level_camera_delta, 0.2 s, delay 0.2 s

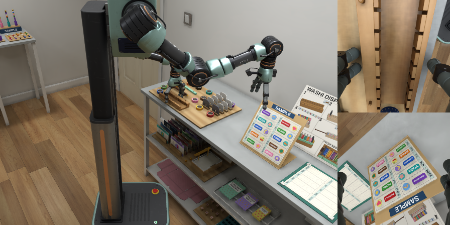R 426 637 1126, 0 100 0, -5 0 100, 126, tips 0 -75 146, 12 74 147, -12 74 147. L 65 901 1551, -1 100 0, -78 0 -62, 91, tips 0 55 146, 12 -53 147, -12 -53 147. Base. Camera 943, 2 55 84, 100 -4 0

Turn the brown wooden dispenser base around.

R500500500500500500500 L500502499500500500493t500495500i500503500m500504500 B500500500
